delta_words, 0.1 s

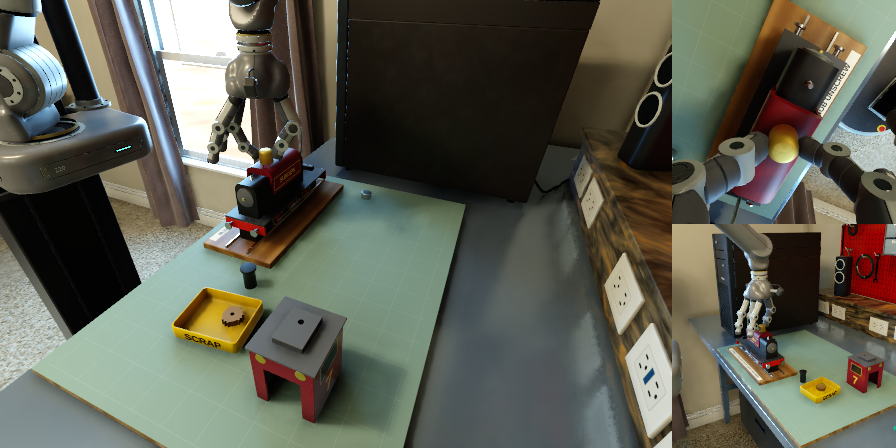R -136 265 665, 0 100 0, -100 0 -1, 21, tips 0 -24 175, 30 95 176, 0 21 177, -30 95 176. Base. Camera 456, 1 55 83, 100 -2 0

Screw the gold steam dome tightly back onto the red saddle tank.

R left 1 up 1 tipaway 0 close 15t500515494i500500500m500478491r500500500 B500500500
